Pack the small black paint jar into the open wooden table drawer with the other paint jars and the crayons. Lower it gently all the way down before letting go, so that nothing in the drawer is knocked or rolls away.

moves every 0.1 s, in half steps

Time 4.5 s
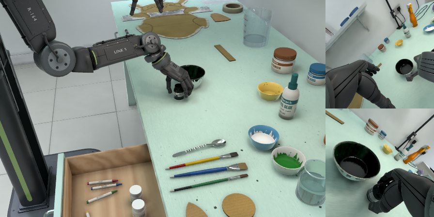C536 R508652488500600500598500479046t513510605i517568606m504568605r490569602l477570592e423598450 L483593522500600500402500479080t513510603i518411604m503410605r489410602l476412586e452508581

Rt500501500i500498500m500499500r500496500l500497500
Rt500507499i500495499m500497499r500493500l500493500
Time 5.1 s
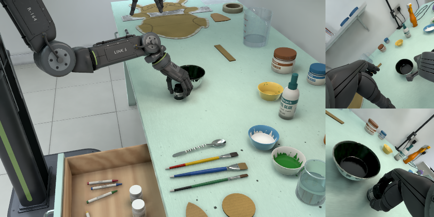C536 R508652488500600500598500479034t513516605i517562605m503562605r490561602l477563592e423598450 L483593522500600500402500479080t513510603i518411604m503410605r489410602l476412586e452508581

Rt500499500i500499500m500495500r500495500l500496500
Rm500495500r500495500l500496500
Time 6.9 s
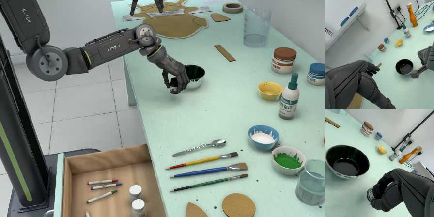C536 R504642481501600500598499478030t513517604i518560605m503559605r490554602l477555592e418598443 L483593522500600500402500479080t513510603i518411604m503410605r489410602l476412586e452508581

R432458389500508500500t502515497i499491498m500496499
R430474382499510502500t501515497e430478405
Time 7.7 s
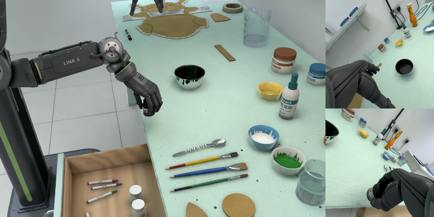C536 R484639447500600500595500469029t513518604i518561605m503559605r490554602l477555592e393589417 L483593522500600500402500479080t513510603i518411604m503410605r489410602l476412586e452508581

R437564394500510500500
R442580406498508499500e450472476
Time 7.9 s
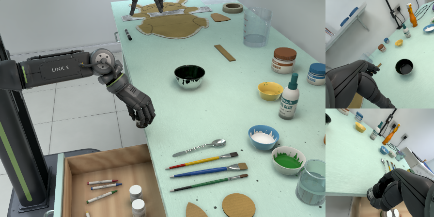C536 R478645437500600501594500466029t513518604i518561605m503559605r490554602l477555592e388586414 L483593522500600500402500479080t513510603i518411604m503410605r489410602l476412586e452508581

R448590416498508499500
R458594433
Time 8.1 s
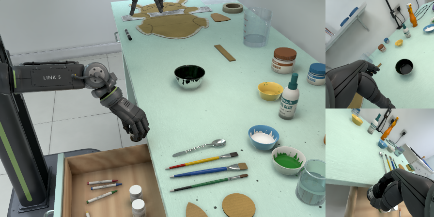C536 R475650431500600501593500464029t513518604i518561605m503559605r490554602l477555592e384584412 L483593522500600500402500479080t513510603i518411604m503410605r489410602l476412586e452508581

R468590450
R477572469
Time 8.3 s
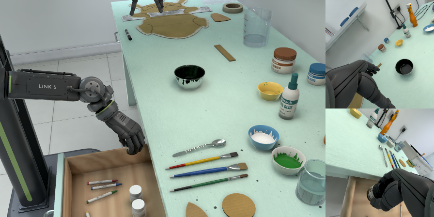C536 R471659425501600500593500463029t513518604i518561605m503559605r490554602l477555592e383585413 L483593522500600500402500479080t513510603i518411604m503410605r489410602l476412586e452508581

R486552484
R491530494
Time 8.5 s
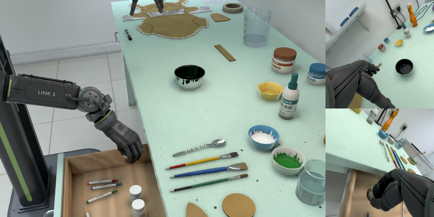C536 R470664423500600500593500463029t513518604i518561605m503559605r490554602l477555592e383586415 L483593522500600500402500479080t513510603i518411604m503410605r489410602l476412586e452508581

hold
hold
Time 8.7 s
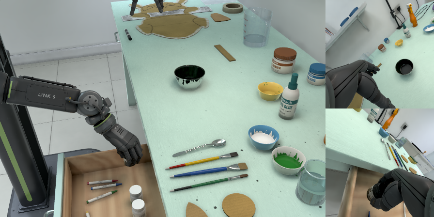C536 R470666423500600500593500463029t513518604i518561605m503559605r490554602l477555592e383586415 L483593522500600500402500479080t513510603i518411604m503410605r489410602l476412586e452508581

Rt500514497m501496499
hold
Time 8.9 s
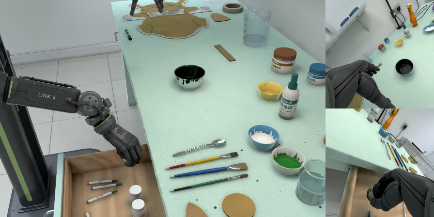C536 R469666423500600500593500463029t513518604i518561605m503559605r490554602l477555592e383586415 L483593522500600500402500479080t513510603i518411604m503410605r489410602l476412586e452508581

hold
hold
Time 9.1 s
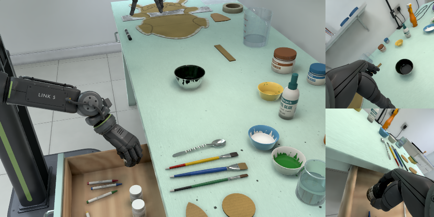C536 R469666423500600500593500463029t513518604i518561605m504559605r490554602l477555592e383586415 L483593522500600500402500479080t513510603i518411604m503410605r489410602l476412586e452508581

hold
R499496502
hold
R499496502
hold
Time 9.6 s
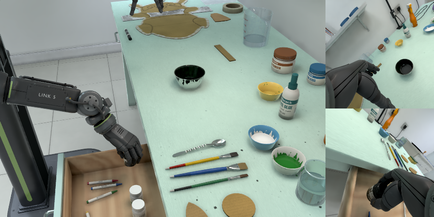C536 R470666423500600500593500463029t513518604i518561605m504559605r490554602l477555592e383586415 L483593522500600500402500479080t513510603i518411604m503410605r489410602l476412586e452508581

hold
R498508501
R498522501
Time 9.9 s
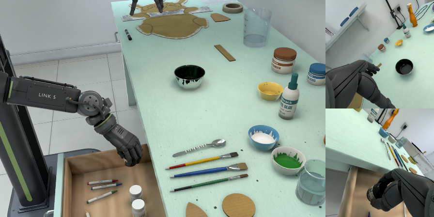C536 R470666423500600500593499463029t513518604i518561605m504559605r490554602l477555592e383586416 L483593522500600500402500479080t513510603i518411604m503410605r489410602l476412586e452508581

R498544501
R498560501
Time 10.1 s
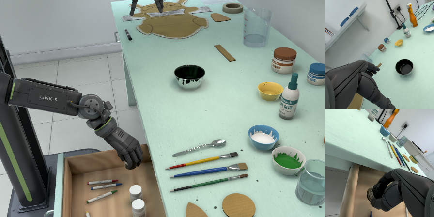C536 R470670423500600500593500463029t513518604i518561605m504559605r490554602l477555592e384587417 L483593522500600500402500479080t513510603i518411604m503410605r489410602l476412586e452508581

R498564501
R498558501
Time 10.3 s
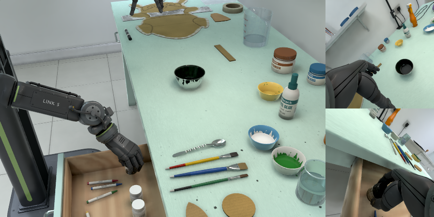C536 R470675423500600500593500463029t513518604i518561605m504559605r490554602l477555592e385589420 L483593522500600500402500479080t513510603i518411604m503410605r489410602l476412586e452508581

R498544501
R498530501
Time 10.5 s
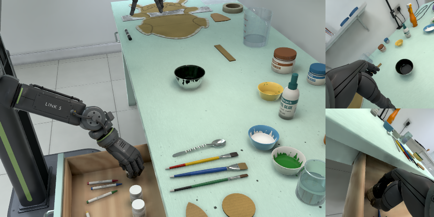C536 R470679423501600500593500463029t513518604i518560605m504559605r490554602l477555592e387591422 L483593522500600500402500479080t513510603i518411604m503410605r489410602l476412586e452508581

R498520501
R498514501
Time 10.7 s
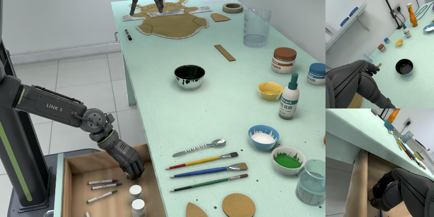C536 R470681423501600500593499463029t513518604i518560605m504559605r490554602l477555592e387592423 L483593522500600500402500479080t513510603i518411604m503410605r489410602l476412586e452508581

R498510499
hold
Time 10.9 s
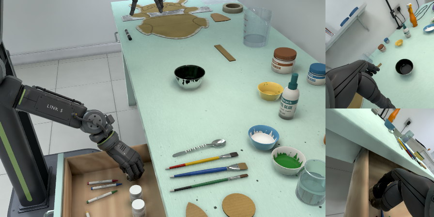C536 R470681423501600500593499463029t513518604i518560605m504559605r490554602l477555592e388592424 L483593522500600500402500479080t513510603i518411604m503410605r489410602l476412586e452508581

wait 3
Rt501507499i500495500m500498500
Rt500501500i500501500m500500501
Rt500499500m500501500r500501500l500501500
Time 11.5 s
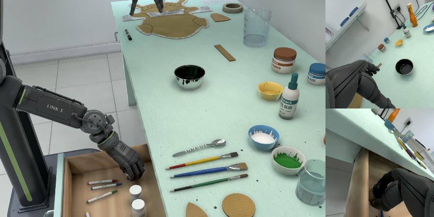C536 R470681423501600500593499463030t513517604i518561606m504559605r490554602l477555592e388592424 L483593522500600500402500479080t513510603i518411604m503410605r489410602l476412586e452508581

Rt500499500i500502500m500502500r500502500l500502500
Rt500498500i500502500m500503500r500503500l500503500
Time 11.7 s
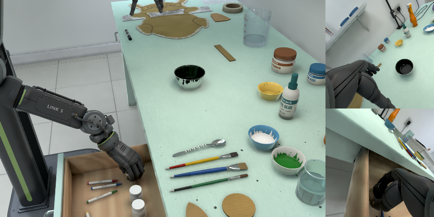C536 R470682423500600500593500463032t513516604i518562605m504560605r490555602l477556592e388592424 L483593522500600500402500479080t513510603i518411604m503410605r489410602l476412586e452508581

Rt500497500i500503500m500503500r500504500l500504500
Rt500493500i500506500m500507500r500510500l500511500
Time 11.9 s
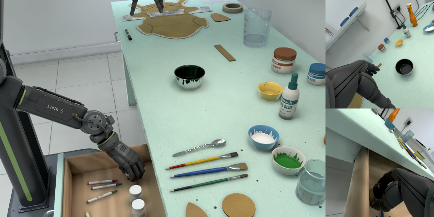C536 R470682423500600500593500463035t513515604i518564605m504562605r490557602l477558592e388592424 L483593522500600500402500479080t513510603i518411604m503410605r489410602l476412586e452508581

Rt500495500r500511500l500512500
Rr500509500l500510500
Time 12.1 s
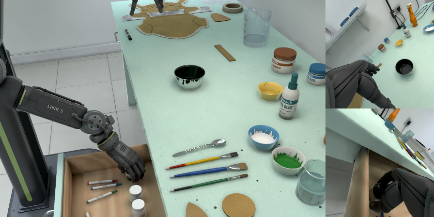C536 R470682423501600500593499463044t512511605i518567606m504567605r490564602l477566592e388592424 L483593522500600500402500479080t513510603i518411604m503410605r489410602l476412586e452508581

Rm500502500
hold
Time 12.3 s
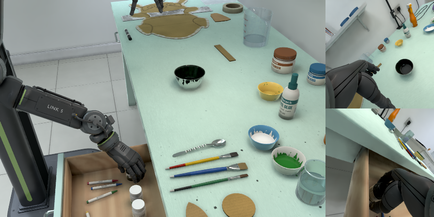C536 R470682423500600500593500463046t512510604i518568606m504568605r490569602l476571592e388592424 L483593522500600500402500479080t513510603i518411604m503410605r489410602l476412586e452508581

hold
R498492501t500496500i500504500m500504500r500504500l500503500
R498484501
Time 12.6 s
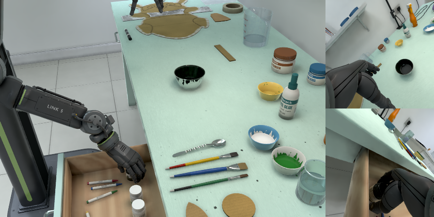C536 R470681423500600500593500463049t512508605i518570606m504570605r490571602l476573592e388592424 L483593522500600500402500479080t513510603i518411604m503410605r489410602l476412586e452508581

R498472501t500497500
R499456502
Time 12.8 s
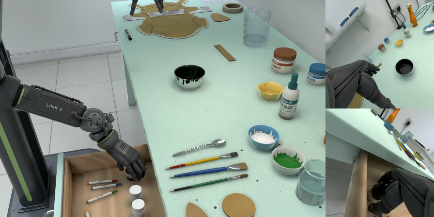C536 R470679423500600500593499463053t512507605i518572606m504572605r490572602l476574592e387592423 L483593522500600500402500479080t513510603i518411604m503410605r489410602l476412586e452508581

R498436499t500495500i500505500m500505500r500505500l501504498e484474460
R498414499t500493500i500506500m500507500r500507500l500506498
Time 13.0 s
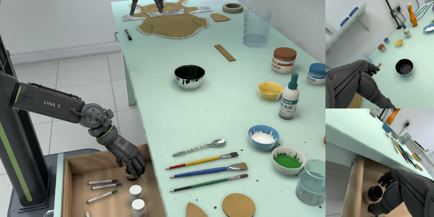C536 R470674423501600500593499462058t512504605i518575606m504575605r490575602l477575592e386590421 L483593522500600500402500479080t513510603i518411604m503410605r489410602l476412586e452508581

R498394501t500494500
R498382501
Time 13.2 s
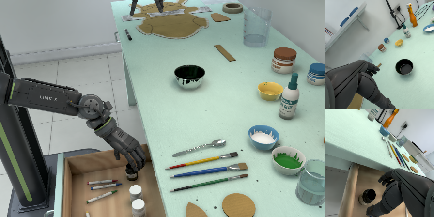C536 R470666422501600500593499462065t512500605i518578606m503579605r490579602l476579590e384587417 L483593522500600500402500479080t513510603i518411604m503410605r489410602l476412586e452508581

R499382504
R499392504
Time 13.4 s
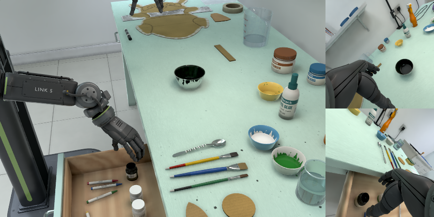C536 R470657423501600500593499462066t512500605i518578606m503579605r490579602l476580590e381584413 L483593522500600500402500479080t513510603i518411604m503410605r489410602l476412586e452508581

R499412504
R498434501e498472468
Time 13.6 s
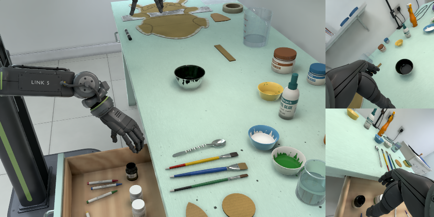C536 R470650423501600500593499462066t512500605i518578606m503579605r490579602l476580590e380581410 L483593522500600500402500479080t513510603i518411604m503410605r489410602l476412586e452508581

R498458501
hold
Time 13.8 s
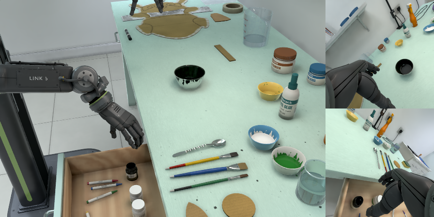C536 R470647423501600500593499463066t512500605i518578606m503579605r490579602l476580590e380579408 L483593522500600500402500479080t513510603i518411604m503410605r489410602l476412586e452508581

hold
hold
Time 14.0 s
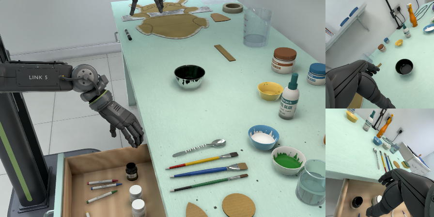C536 R470647423501600500593499463066t512500605i518578606m503579605r490579602l476580590e380578407 L483593522500600500402500479080t513510603i518411604m503410605r489410602l476412586e452508581

hold
hold
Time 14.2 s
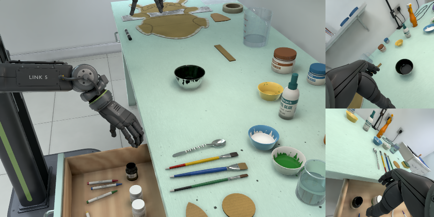C536 R470647423501600500593499463066t512500605i518578606m503579605r490579602l476580590e380578407 L483593522500600500402500479080t513510603i518411604m503410605r489410602l476412586e452508581

R498498501
hold
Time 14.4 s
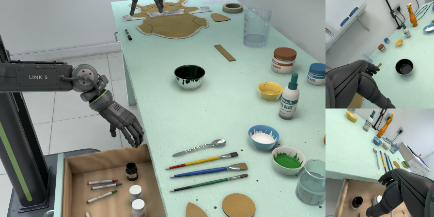C536 R470647423500600500593499463066t512500605i518578606m503579605r490579602l476580590e380578407 L483593522500600500402500479080t513510603i518411604m503410605r489410602l476412586e452508581

hold
hold
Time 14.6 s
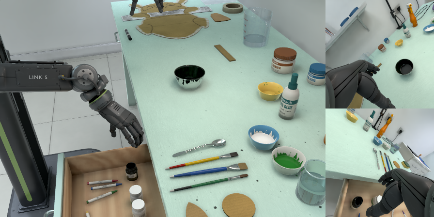C536 R470647423500600500593499463066t512500605i518578606m503579605r490579602l476580590e380578407 L483593522500600500402500479080t513510603i518411604m503410605r489410602l476412586e452508581

done
